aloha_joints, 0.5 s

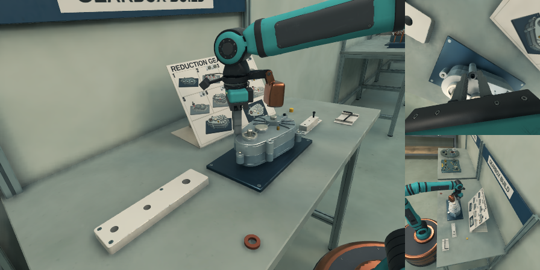R joints -13 -10 111 0 80 151, 537 106 101, -1 -1 -100, 67 -74 0, 22. Camera 181 633 382, 62 -66 -42, -75 -65 -8
[-0.222, -0.177, 1.934, -0.006, 1.389, 2.633, 0.20]

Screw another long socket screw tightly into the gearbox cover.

[-0.219, -0.178, 1.935, 0.001, 1.385, 2.341, 0.14]
